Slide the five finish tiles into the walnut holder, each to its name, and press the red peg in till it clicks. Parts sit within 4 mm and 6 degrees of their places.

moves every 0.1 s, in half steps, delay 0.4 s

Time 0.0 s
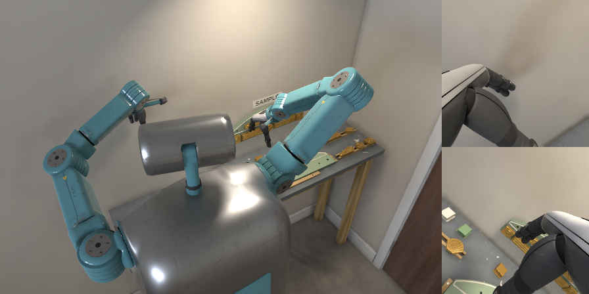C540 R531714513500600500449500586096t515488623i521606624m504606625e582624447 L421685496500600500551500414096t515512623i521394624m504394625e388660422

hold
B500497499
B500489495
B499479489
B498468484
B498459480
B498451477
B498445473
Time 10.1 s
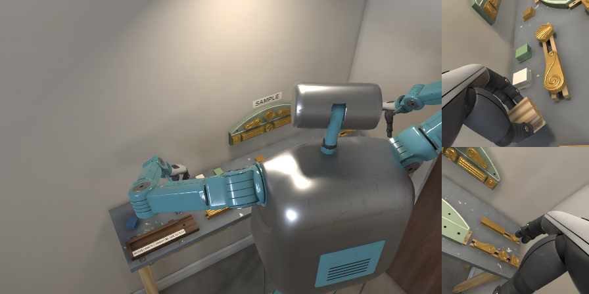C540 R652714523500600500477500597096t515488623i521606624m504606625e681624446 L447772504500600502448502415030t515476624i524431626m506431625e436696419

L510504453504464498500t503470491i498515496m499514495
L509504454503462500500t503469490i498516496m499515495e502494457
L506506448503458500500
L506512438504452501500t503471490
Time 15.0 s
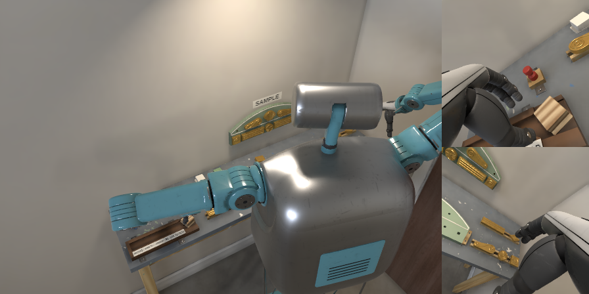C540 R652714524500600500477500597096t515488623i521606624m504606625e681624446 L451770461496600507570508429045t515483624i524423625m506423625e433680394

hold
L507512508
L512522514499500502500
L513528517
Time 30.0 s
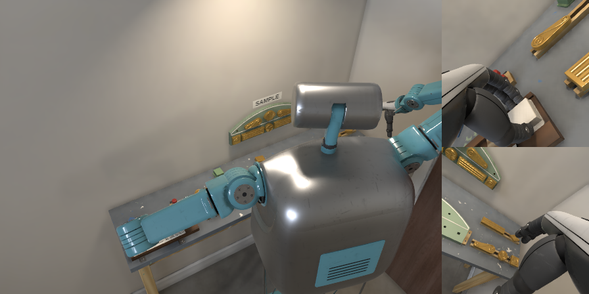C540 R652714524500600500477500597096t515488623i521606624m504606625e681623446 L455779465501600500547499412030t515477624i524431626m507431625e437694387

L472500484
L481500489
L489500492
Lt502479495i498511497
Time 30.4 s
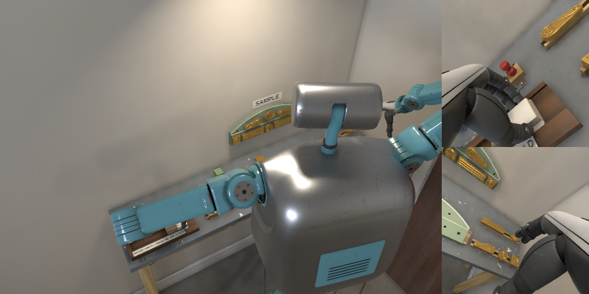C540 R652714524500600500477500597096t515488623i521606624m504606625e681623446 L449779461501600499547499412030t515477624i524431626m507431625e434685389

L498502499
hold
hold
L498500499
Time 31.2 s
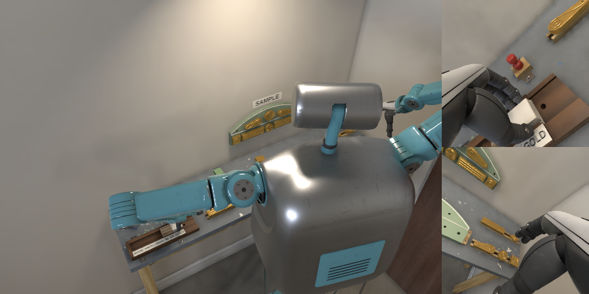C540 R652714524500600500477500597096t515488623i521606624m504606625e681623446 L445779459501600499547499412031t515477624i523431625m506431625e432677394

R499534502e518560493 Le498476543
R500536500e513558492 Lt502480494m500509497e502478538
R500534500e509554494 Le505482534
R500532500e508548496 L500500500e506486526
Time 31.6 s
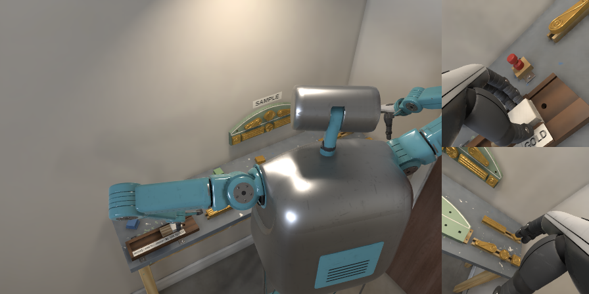C540 R652717524500600500477500597096t515488623i521606624m504606625e685631444 L445779459501600499547499412030t515477624i523431625m506431625e431674399

R501528498e506542495 L500502500e506492519
R501520498e506534495 Lt502477493i499512496m499511496e505496514
R498512499e505524496
Re506514499 Lt502475493i499513497
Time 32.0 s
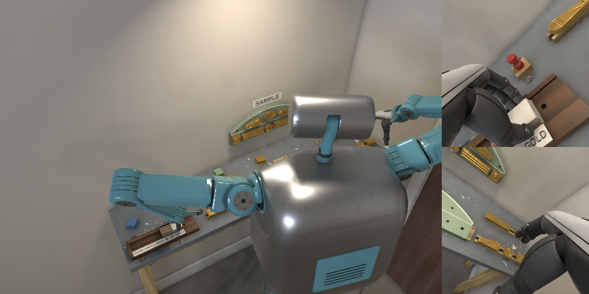C540 R652725524500600500477500597096t515488623i521606624m504606625e688643443 L445779459501600499547499412030t515477624i523431625m507431625e432669407

Lt503474492i499513497m500512496
Lt503473491i498514496
Lt502474492i498513496
Lt502476493
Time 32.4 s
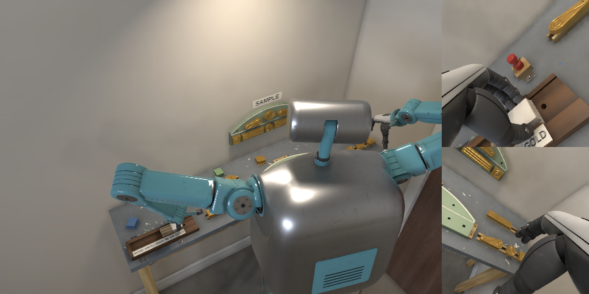C540 R652729524500600500477500597096t515488623i521606624m504606625e689650442 L445779459501600499547499412030t515477624i524432625m506431625e433668410

Lm499511496e499504492
Lt502477493i499512497e497512473
R501500498 Lt502478494i499511497e498522462
Lm499510497e498520462
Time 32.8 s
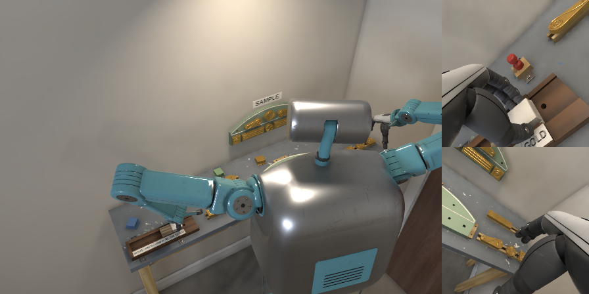C540 R652729524500600500477500597096t515488623i521606624m504606625e690651442 L445779459501600499547499412030t515477624i524432625m507431625e433668410

Le500522463
Lt502479494e501522468
Le502520474
Le502518474
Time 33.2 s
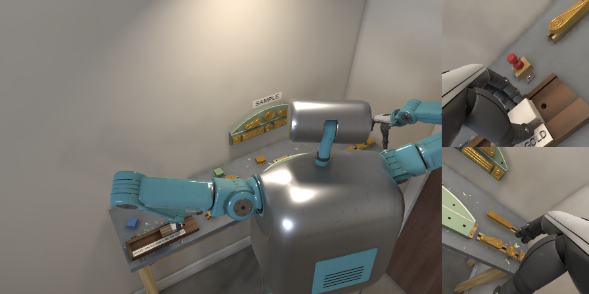C540 R652729523500600500477500597096t515488623i521606624m504606625e690651442 L445779459501600499547499412030t515477624i524432625m507431625e432670406

Le502516477
Lt502477493e503516480
Le503516480
hold
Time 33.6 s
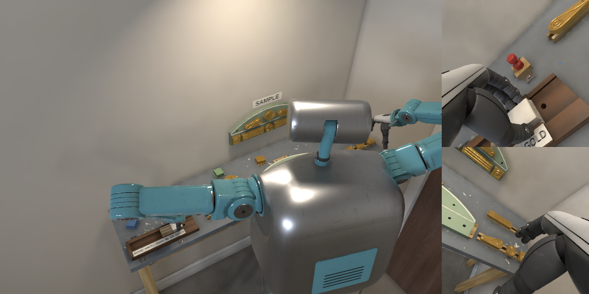C540 R652729523500600500477500597096t515488623i521606624m504606625e690651441 L445779459501600499547499412030t515477624i524431625m506431625e432674399

Le503516482
hold
Le503514482
hold
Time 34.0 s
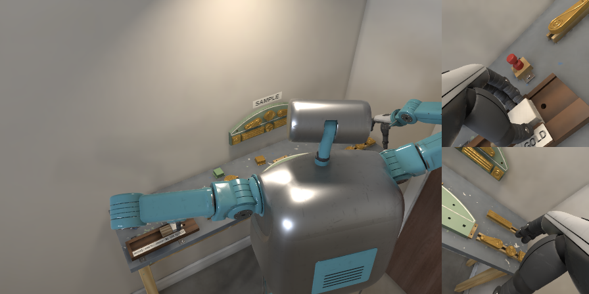C540 R652728523500600500477500597096t515488623i521606624m504606625e689651441 L445779459501600499547499412030t515477624i524431625m506431625e433677394

Le503514485
hold
hold
hold
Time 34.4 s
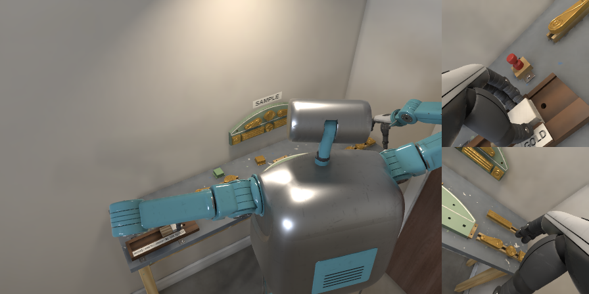C540 R652729523500600500477500597096t515488623i521606624m504606625e690651442 L445779459501600499547499412030t515476624i524431625m506431625e433680391

hold
Lt501487497i499507498m500506498
Lt500499500i500501500m500501500
Lt500501500i500499500m500499500
Lt500501500i500498500m500498500
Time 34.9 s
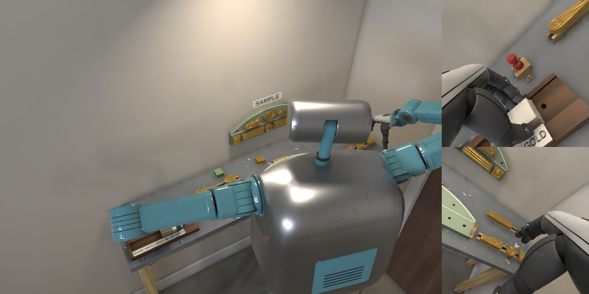C540 R652729523500600500477500597096t515488623i521606624m504606625e690651442 L445779459501600499547499412030t515476624i524431625m506431625e434682389

Lt500501500i500498500m500498500
Lt500502500i500497500m500497500
Lt500506500i500494500m500493500
Lt500505500m500492500
Lt500503500m500493500
hold
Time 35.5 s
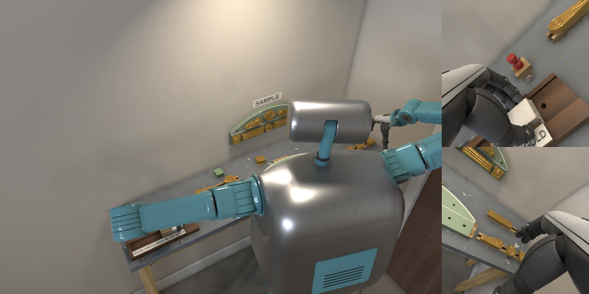C540 R652729523500600500477500597096t515488623i521606624m504606625e690651442 L445779459501600499547499412035t515479624i524429625m507429625e434682389

L500494503
L504478505500504500500e505494486
L513466522500514500500m500502500
L527464552500530500500
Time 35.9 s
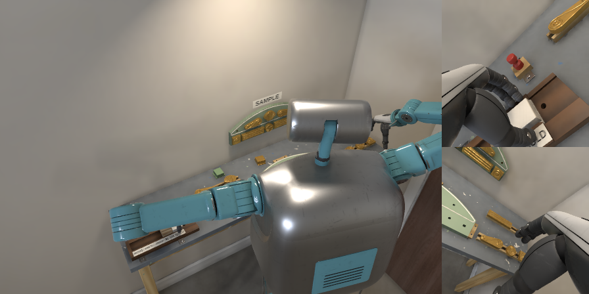C540 R652729523500600500477500597096t515488623i521606624m504606625e690651442 L445779459501600499547499412047t515484624i524423625m507421625e434682389

L541472579500546500500
L549480595500556500500m500501500
L553486601502560501500m500501500
L556490603502560501500
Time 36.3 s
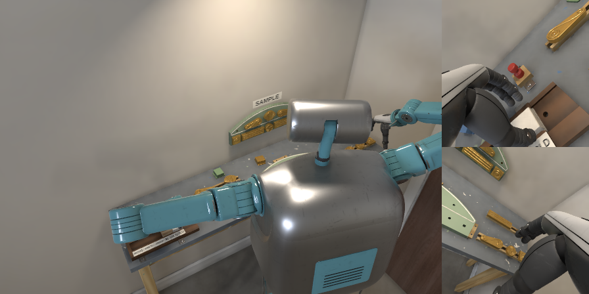C540 R652729523500600500477500597096t515488623i521606624m504606625e690651442 L446775461501600499543499410047t515484624i524423625m507420625e434681387

L555494605502560501500
L555498605500562500500
L554502602500562500500
L556506603503562500500
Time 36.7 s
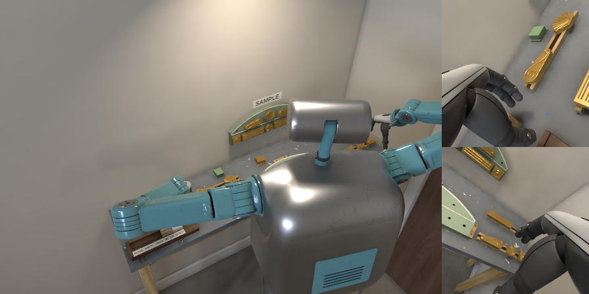C540 R652729523500600500477500597096t515488623i521606624m504606625e690651442 L458770483501600499501499400046t515484624i524423625m507422625e431688397

L554512602503560500500
L554514602502560501500e545540625
L552514598502558501500e558532624
L547512591502554501500
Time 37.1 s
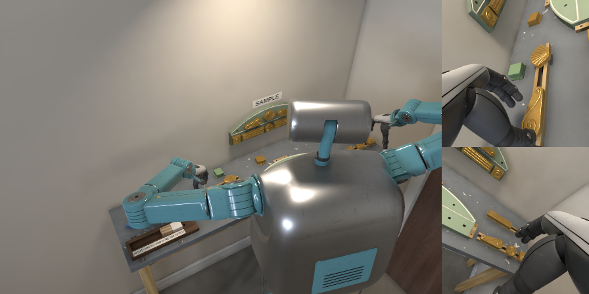C540 R652729523500600500477500597096t515488623i521606624m504606625e690651442 L469770505500600498458499409046t515484624i524423625m507423625e432703416

L540512574503544500500
L528508553503532500500
L515506531502518501500
L505502514
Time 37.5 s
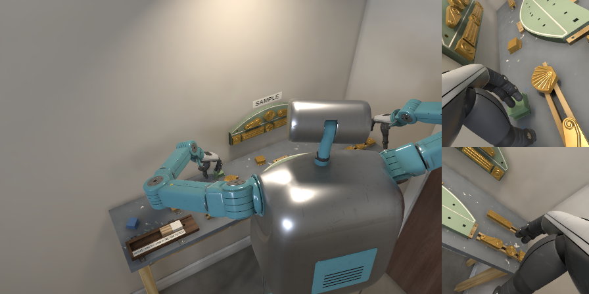C540 R652729524500600500477500597096t515488623i521606624m504606625e689651442 L481773526500600499423499436046t515484624i524423625m507423625e442712442

hold
L500500500500500500500
hold
hold
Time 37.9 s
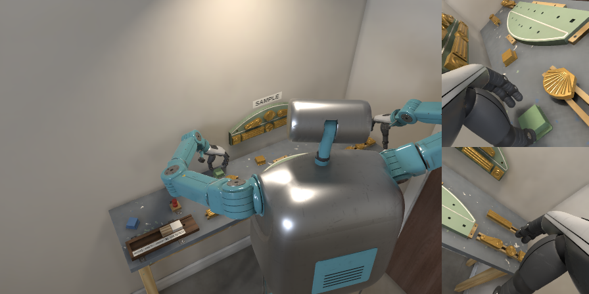C540 R652729524500600500477500597096t515488623i521606624m504606625e689651442 L487775536500600500412500453046t515484624i524423625m507423625e454715458

L500512500
L498524499
L500530500
L500526500
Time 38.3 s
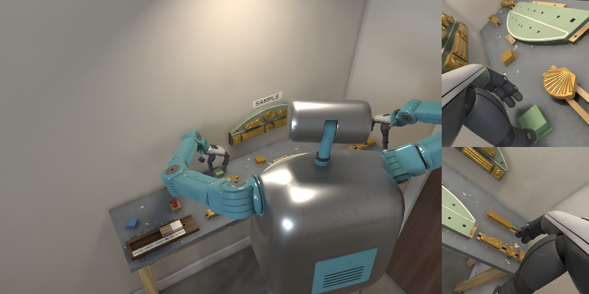C540 R652729523500600500477500597096t515488623i521606624m504606625e690651442 L487775536500600500412500453046t515484624i524423625m507423625e455715458

L500520500
L498516499
L500510500
hold
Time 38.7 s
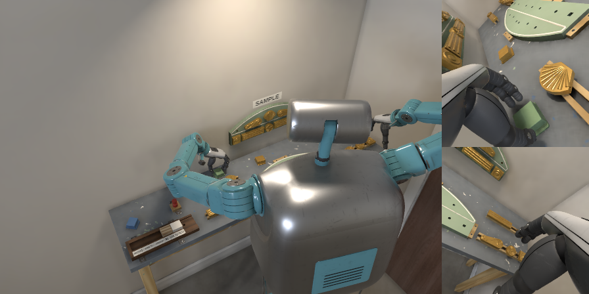C540 R652729523500600500477500597096t515488623i521606624m504606625e690651442 L487779536500600500412500453046t515484624i524423625m507423625e456717459

hold
hold
Lt500494500i500506500m500506500
Lt500489500i500510500m500511500
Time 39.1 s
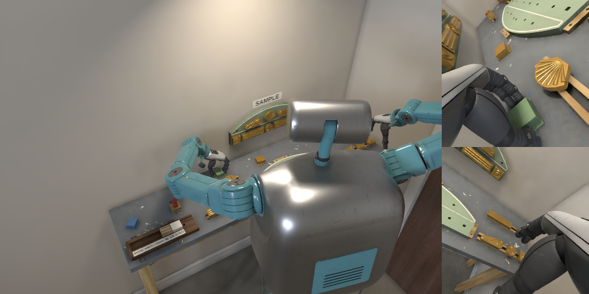C540 R652729523500600500477500597096t515488623i521606624m504606625e690651442 L487782536500600500412500453046t515484624i524423625m507423625e457718459

Lt501490499i499505499m500504499
Lt501500500i500501500m500501500
Lt501490498i499506499m500506498
Lt502475493i499515497m499515496
Lt504461484i498522493m499520492
Lt504461483
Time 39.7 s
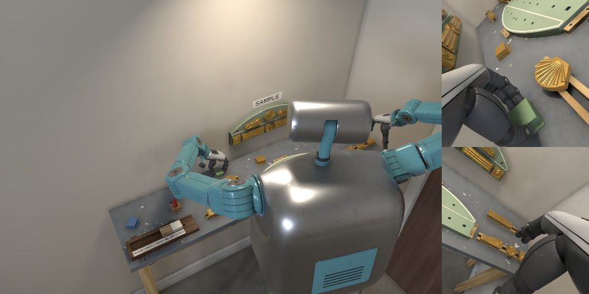C540 R652729523500600500477500597096t515488623i521606624m504606625e690651442 L487782536500600500412500453033t515478624i524430625m507429626e457718459

L500490500t504462485i497520494
L500472497t503465486i497519494m499518493
L491458481500488500500t503468489i497517495m499516494
L478452452501468498500t502473491i498515496m499514495e429472428
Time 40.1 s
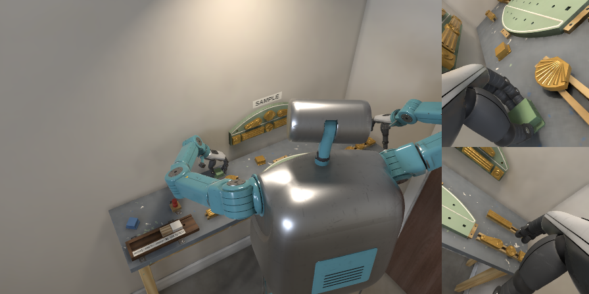C540 R652729523500600500477500597096t515488623i521606624m504606625e690651442 L487782536500600500412500453030t515476624i524431625m506431625e457718459

L467460426502454497500t502477493i499513497m499512496
L462472410502444497500t501480494i499511497m499510496
L461484404504440495500t501482495i499510497m500509497
L463490401504440495500t501483496i499510498
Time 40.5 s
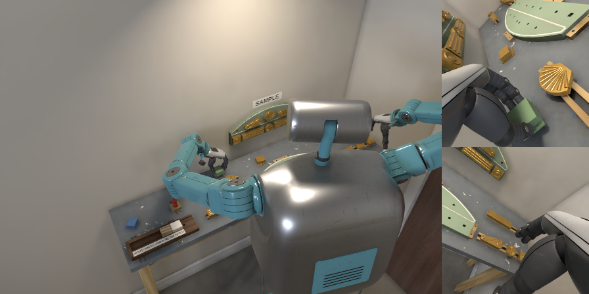C540 R652729524500600500477500597096t515488623i521606624m504606625e690651442 L486777535500600500413500450030t515476624i524431625m507431625e453716456

L465496402504440495500t501481495
L465500402505438496500t502477493i499511497m499511496
L464504404504438498500t502476493i498512497
L462506406504438498500t502475493
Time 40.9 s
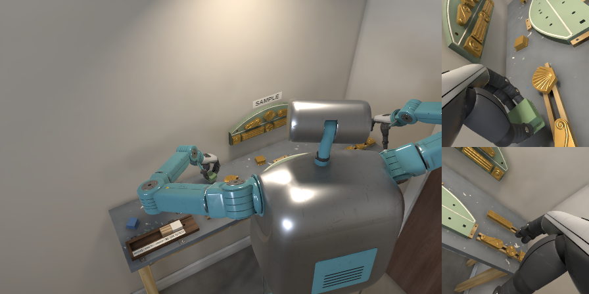C540 R652729523500600500477500597096t515488623i521606624m504606625e689651442 L478771517501600503439503421030t515477624i524431625m506431625e437709432

L462510406506438499500t503474492i498513496m499512496
L462514406506438499500t503473492
L463516411504442501500t503474492
L466516418504446501500m500512496
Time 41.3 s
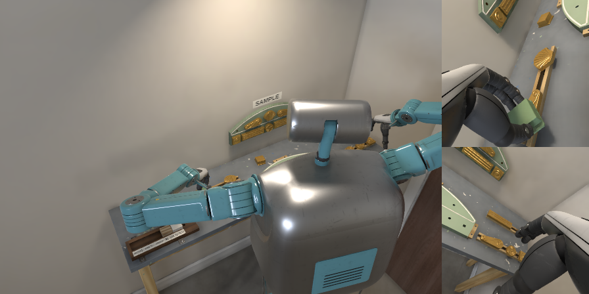C540 R652729523500600500477500597096t515488623i521606624m504606625e689651442 L470770496501600507480507402030t515477624i524432625m506431625e431700409

L471516434504456501500
L481512454502470501500
L490508473502482501500t502475493i499512497
hold
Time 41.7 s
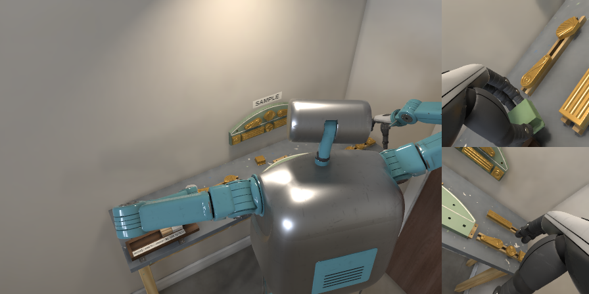C540 R652729523500600500477500597096t515488623i521606624m504606625e689651442 L461773476497599510524511403030t514477624i524432625m506432625e431690397

L498502499
Lt502476493m499511496
Lt502477494i498511497
L500504500500500497500t502478494
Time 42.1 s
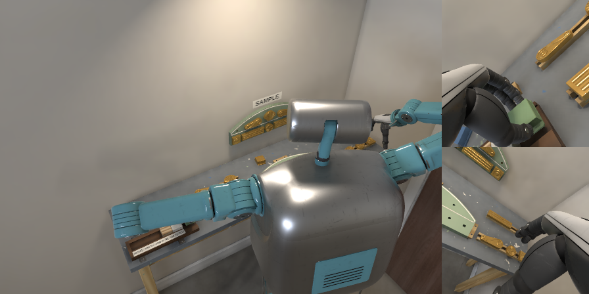C540 R652729523500600500477500597096t515488623i521606624m504606625e689651442 L457776466494599512546513412030t514477624i524432625m506431625e432687395

L498510499501498496500
L497512498502498494500i499511497
L498510496t503477493
L499506494
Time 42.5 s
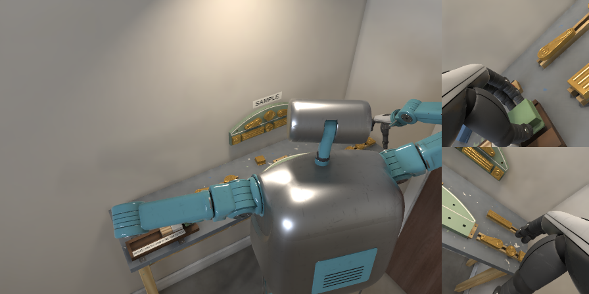C540 R652729523500600500477500597096t515488623i521606624m504606625e689651442 L457776466494599512547513413030t514477624i524432625m506431625e432687395

L502504494498500499500
L500504497492500497500t502475493i499512497m500512496
L497506500483500493500i499513497
L495506504481500489500
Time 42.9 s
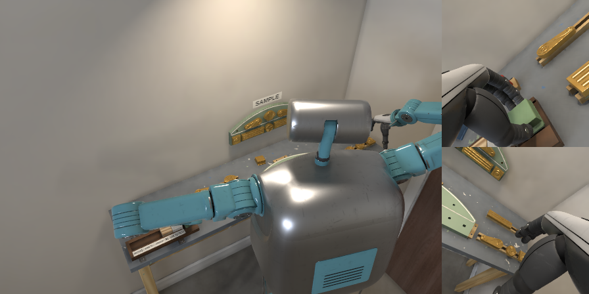C540 R652729523500600500477500597096t515488623i521606624m504606625e689651442 L456778465497599513548513413030t514477624i524432625m506431625e432688395

R500500500 L495504504489500492500
L488502496494500498500t502477494
L478502489t502478494i498512497m499512496
L469502485t502479494i498511497m499511496
